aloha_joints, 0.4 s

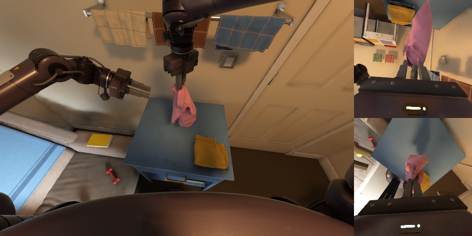R joints 145 1 -134 86 -52 57 -45, 508 -20 412, 0 0 -100, 62 -79 0, 4. L joints 87 67 -80 106 -45 45 62, 492 112 395, 0 -90 -44, 100 0 0, 28. Torso joints 801. Base. Camera 131 1 704, 60 -1 -80, -2 -100 0
[1.513, 1.169, -1.389, 1.842, -0.784, 0.785, 1.081, 0.25, 2.533, 0.021, -2.342, 1.504, -0.903, 1.002, -0.790, 0.04, 0.801, 0.000, 0.000, 0.000]

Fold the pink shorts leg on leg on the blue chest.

[1.457, 1.181, -1.367, 1.900, -0.701, 0.752, 1.124, 0.25, 2.536, 0.023, -2.345, 1.504, -0.890, 1.009, -0.998, 0.00, 0.801, 0.000, 0.000, 0.000]
